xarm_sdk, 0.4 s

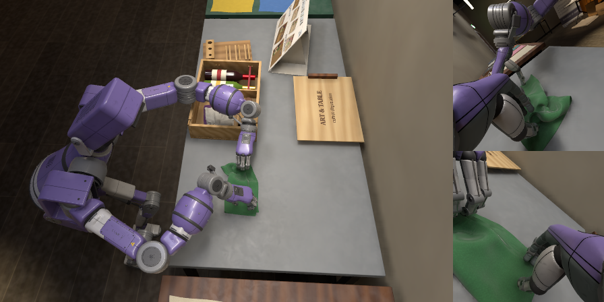R 615 -60 26, 1 0 -100, 99 16 1, 30, tips 15 24 124, 21 69 126, 4 69 126, -12 70 122. L 600 109 39, -2 -25 -97, 9 96 -25, 21, tips 15 -29 124, 21 -64 125, 4 -67 125, -13 -66 122. Base. Camera 656 -617 1202, -9 56 -83, 99 9 -4
right.set_servo_cartesian([614.9, -59.7, 26.2, 179.2, 0.2, 99.3])
right.set_gripper_position(267)
right.move_thumb(14.8, 24.1, 124.3)
right.move_index(21.2, 69.0, 125.7)
right.move_middle(4.2, 69.4, 125.5)
right.move_ring(-12.4, 69.9, 121.8)
left.set_servo_cartesian([599.6, 108.7, 38.7, -165.5, 0.0, 174.6])
left.set_gripper_position(186)
left.move_thumb(15.1, -29.5, 124.0)
left.move_index(21.1, -64.4, 125.1)
left.move_middle(4.0, -66.5, 125.2)
left.move_ring(-12.7, -65.7, 121.9)
base.move(0.0, 0.0, 0.0)

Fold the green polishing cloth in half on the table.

right.set_servo_cartesian([615.0, -59.6, 14.6, 179.2, 0.2, 99.3])
right.set_gripper_position(268)
right.move_thumb(15.0, 24.5, 125.1)
right.move_ring(-12.4, 70.0, 121.7)
left.set_servo_cartesian([599.7, 106.7, 28.6, -165.3, 0.2, 174.6])
left.set_gripper_position(198)
left.move_thumb(15.0, -27.8, 124.3)
left.move_index(21.1, -65.2, 125.9)
left.move_middle(4.0, -64.4, 124.4)
left.move_ring(-12.7, -66.0, 121.9)
